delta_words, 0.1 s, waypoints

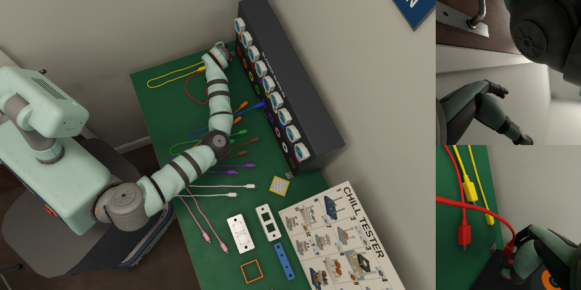R 46 1024 706, 58 78 23, -36 -1 93, 2, tips 14 28 90, 16 47 91, 5 38 53. L -520 874 485, 69 -72 5, 62 55 -56, 81, tips 13 10 103, 18 -89 104, 3 -90 105. Base. Camera 1875, 0 95 31, 100 0 0

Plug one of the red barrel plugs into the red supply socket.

R right 17 up 3 away 7 tipaway 3 tipright 11 close 2t502521485i504481486m500500500 L left 1 tipaway 0t500500500i500500500m500500500 B500500500
